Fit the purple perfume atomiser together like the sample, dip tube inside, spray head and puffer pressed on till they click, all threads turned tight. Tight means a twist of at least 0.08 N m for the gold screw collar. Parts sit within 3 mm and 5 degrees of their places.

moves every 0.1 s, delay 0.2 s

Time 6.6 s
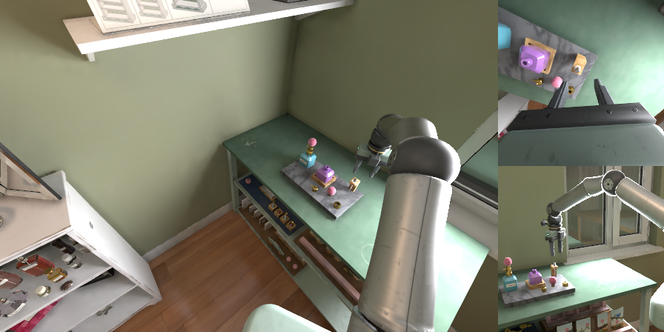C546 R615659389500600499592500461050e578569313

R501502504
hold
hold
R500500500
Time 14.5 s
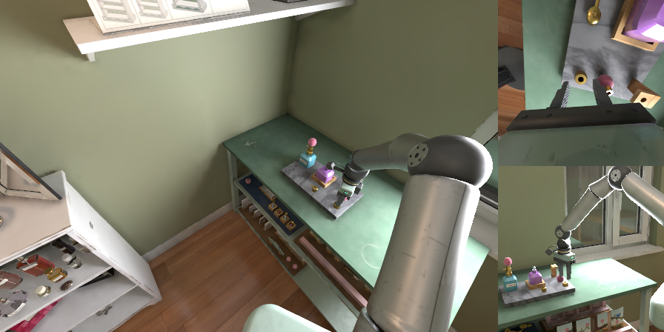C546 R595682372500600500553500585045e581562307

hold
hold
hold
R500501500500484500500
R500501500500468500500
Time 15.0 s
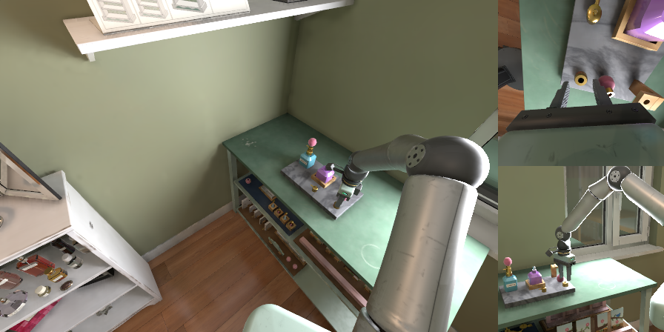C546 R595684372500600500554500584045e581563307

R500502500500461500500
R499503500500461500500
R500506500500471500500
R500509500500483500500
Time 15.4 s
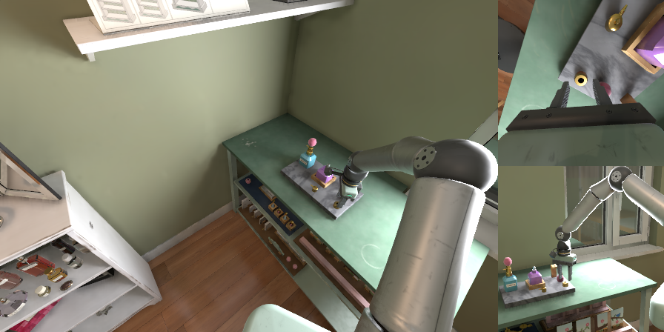C546 R595684372500600500518500598045e585564306

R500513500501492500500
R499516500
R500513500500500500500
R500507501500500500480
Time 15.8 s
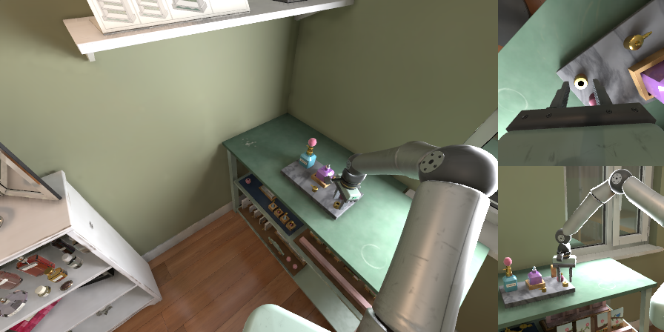C546 R595688372500600500487500599045e589567306

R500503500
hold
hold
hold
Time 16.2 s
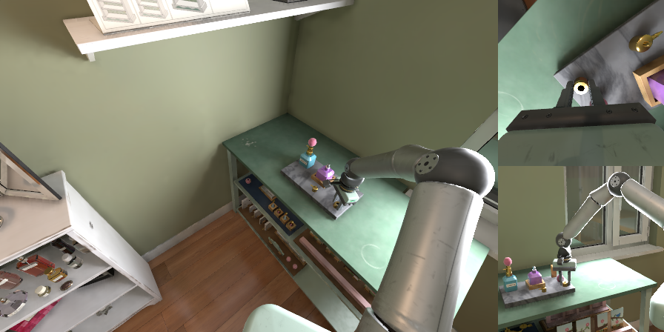C546 R595692372500600500486500599029e589569307

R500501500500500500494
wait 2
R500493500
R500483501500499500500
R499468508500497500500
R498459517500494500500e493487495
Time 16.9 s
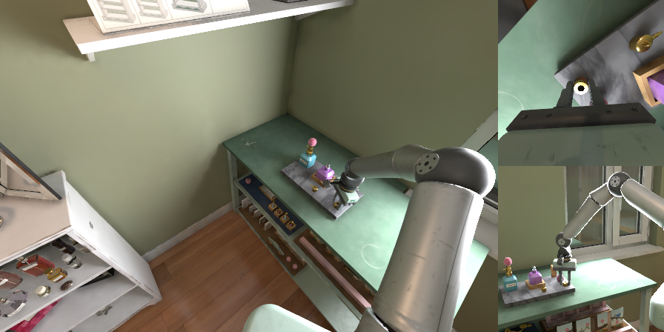C546 R595691372500600500487500599029e589569307

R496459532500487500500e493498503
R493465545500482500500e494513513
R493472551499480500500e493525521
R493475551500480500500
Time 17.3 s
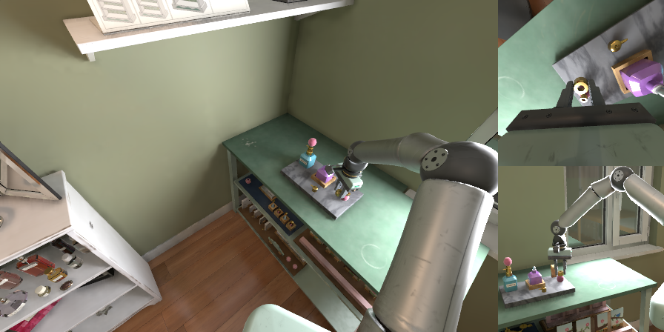C546 R594675380500600501476500597029e587564306

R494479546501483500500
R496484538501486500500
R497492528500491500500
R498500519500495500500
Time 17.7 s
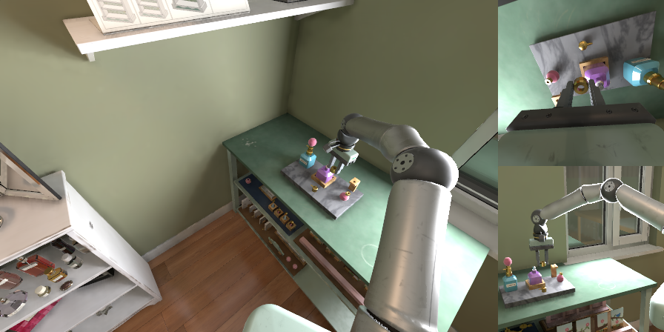C546 R591663401500600500449500586029e583577315

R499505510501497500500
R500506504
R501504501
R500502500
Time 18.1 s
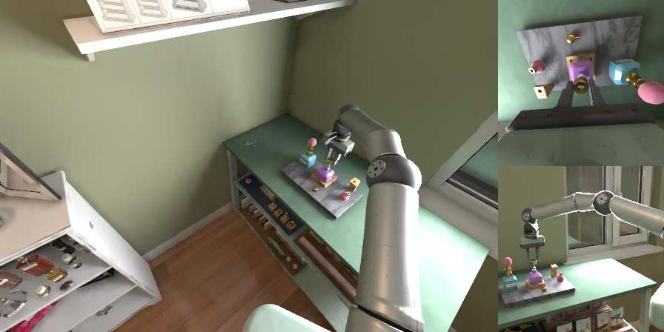C546 R589662410500600500440500580029e579588321

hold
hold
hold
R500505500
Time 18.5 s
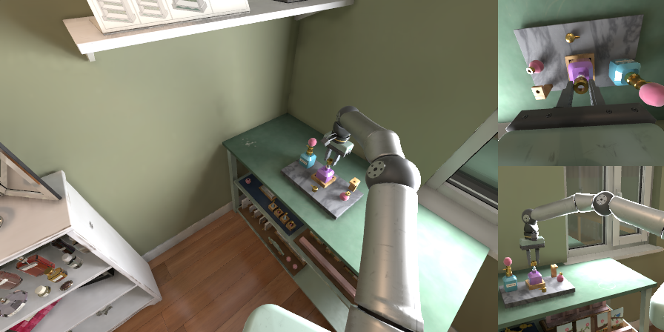C546 R589664410500600500440500580029e579588321

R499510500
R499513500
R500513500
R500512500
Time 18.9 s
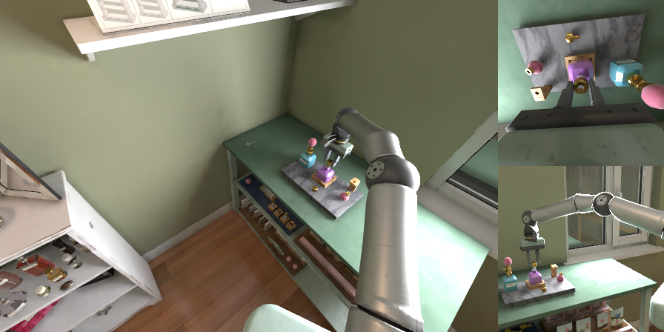C546 R589666410500600500440500580029e579589322

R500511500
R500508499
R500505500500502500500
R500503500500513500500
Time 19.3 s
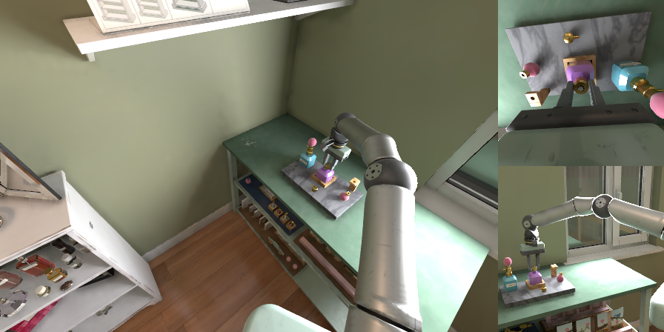C546 R589671410500600500440500580029e579591322

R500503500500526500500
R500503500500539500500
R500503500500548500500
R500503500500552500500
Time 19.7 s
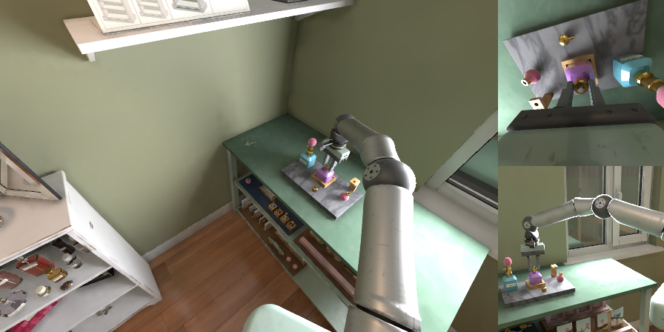C546 R589672410500600500457500590029e578591323

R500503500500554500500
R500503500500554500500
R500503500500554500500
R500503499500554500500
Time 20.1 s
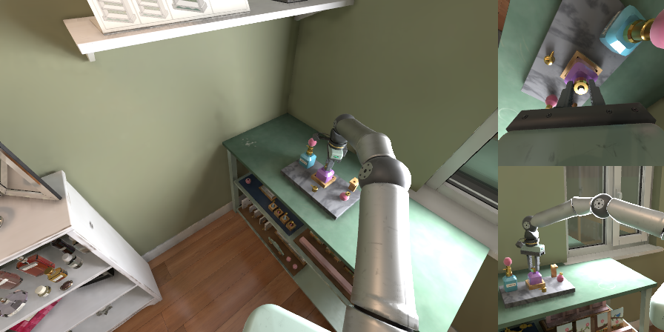C546 R589672410500600500531500595029e576590323

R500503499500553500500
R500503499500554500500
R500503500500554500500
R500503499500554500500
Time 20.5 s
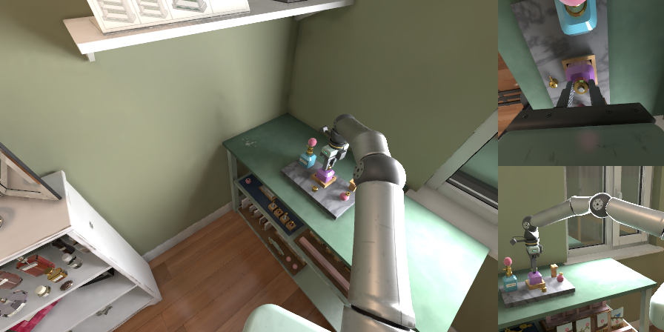C546 R589672410500600500590500544029e572589324

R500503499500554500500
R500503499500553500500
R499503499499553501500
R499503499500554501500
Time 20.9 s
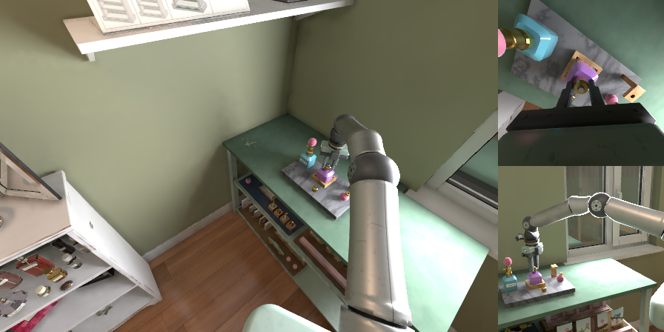C546 R589672410500600501594500466029e569589325

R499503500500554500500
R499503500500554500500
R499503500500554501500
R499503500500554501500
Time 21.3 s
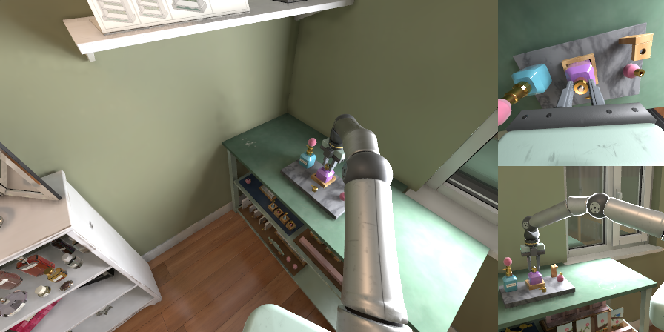C546 R589672410500600500541500409029e566589326

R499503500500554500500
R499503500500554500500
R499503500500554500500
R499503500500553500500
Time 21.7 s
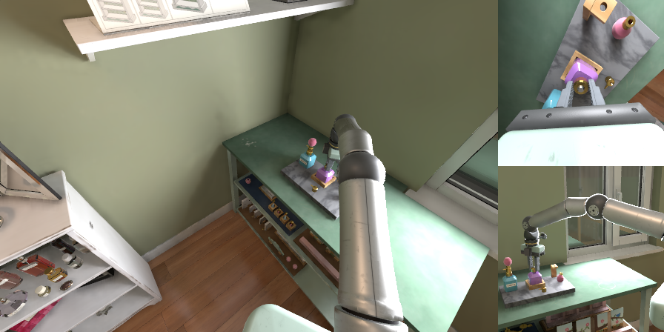C546 R589672410500600500462500407029e563590327

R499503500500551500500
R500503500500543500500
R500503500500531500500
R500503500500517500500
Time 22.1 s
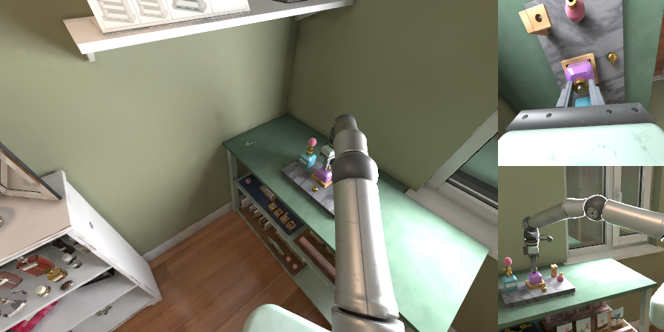C546 R589672410500600500408500462029e560590327

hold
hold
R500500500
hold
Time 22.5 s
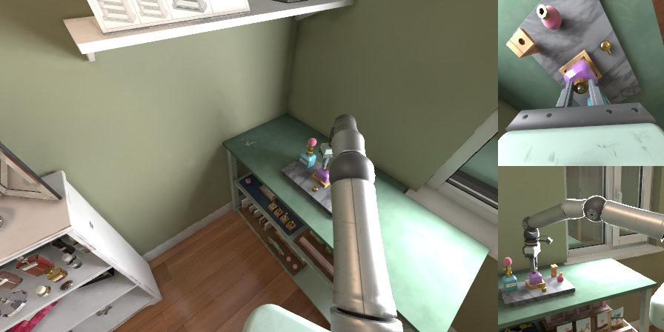C546 R589672410500600500401500490029e559591328

hold
hold
R500500500500500500510
R500500500500500500509
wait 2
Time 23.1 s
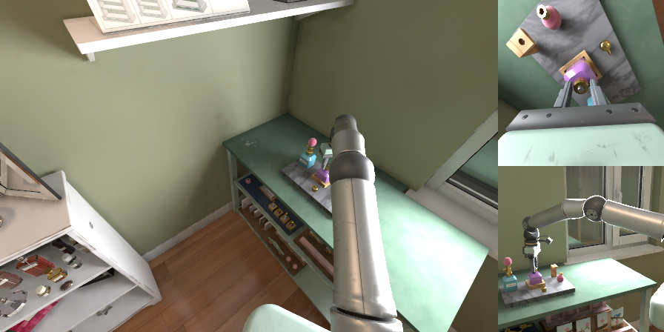C546 R589672410500600500401500490038e559591328

R500500500500499500500
R500501500500491500500
R500503500500479500500
R500502500500466500500
R500501500500455500500
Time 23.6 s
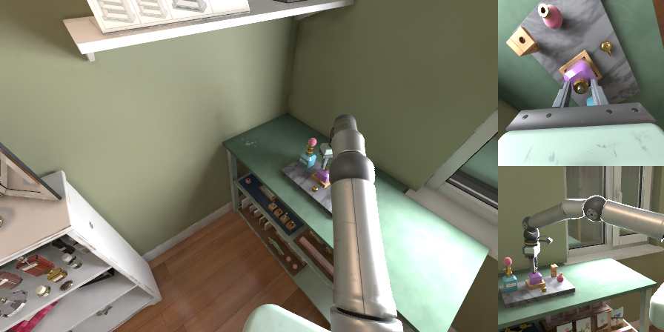C546 R589672410500600500402500480038e560591327

R500500500500450500500
R500500500500449500500
R500499500500449500500
R499499500500449500500
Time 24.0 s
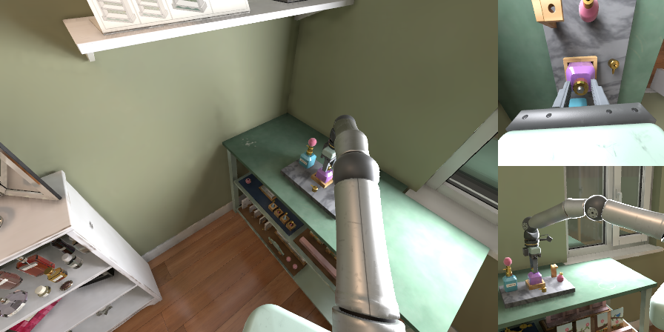C546 R589673410500600500429500429038e561590327

R500500500500449500500
R500500500500449500500
R500500500500449500500
R500500500500449500500
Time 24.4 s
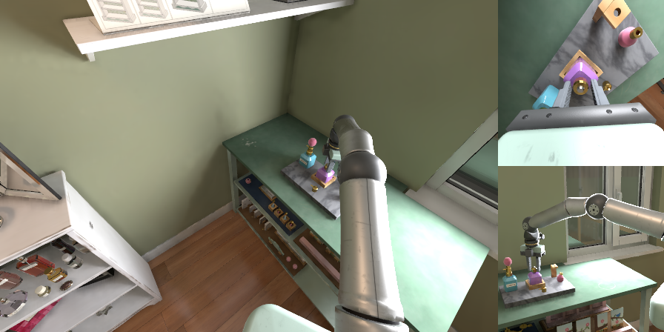C546 R589673410500600500499500400038e564589326

R500501500499449500500
R500501500499449500500
R500500500500449500500
R500499500500449500500
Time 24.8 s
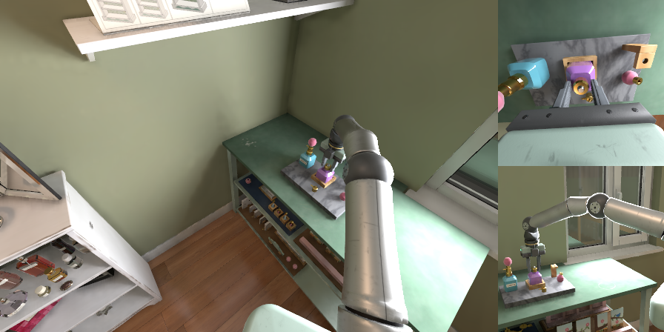C546 R589673410500600500569500428038e567589326

R500500500500449500500
R500501500500450500500
R500500500500450500500
R500500500500449500500
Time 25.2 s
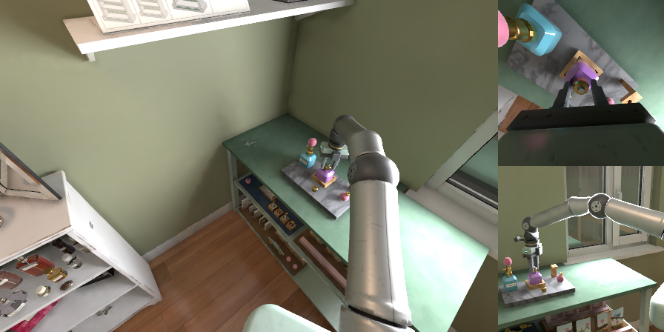C546 R589673410500600500600500497038e570589325

R500500500500448500500
R500500500500449500500
R500500500500449500500
R500500500500449500500
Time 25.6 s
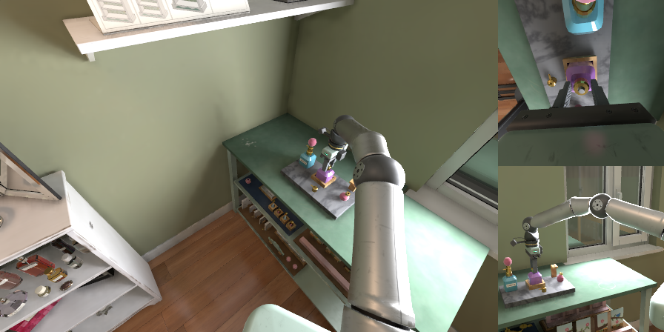C546 R589673410500600500574500567038e573590324

R500500500500449500500
R500500500500450500500
R500500500500458500500
R500500500500469500500
